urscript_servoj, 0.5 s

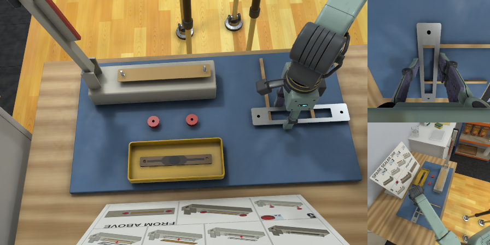R joints -42 100 85 85 80 96 54, 793 -10 834, 0 0 -100, -99 13 0, 43. Torso joints 555. Camera 1113 -260 1580, -42 2 -91, 16 98 -6
servoj([-0.7384, 1.7480, 1.4899, 1.4893, 1.4012, 1.6672, 0.9397])
rq_move(163)
set_torso([0.555])

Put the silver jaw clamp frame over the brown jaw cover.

servoj([-0.7325, 1.7791, 1.4650, 1.4658, 1.3743, 1.6984, 0.9490])
rq_move(176)
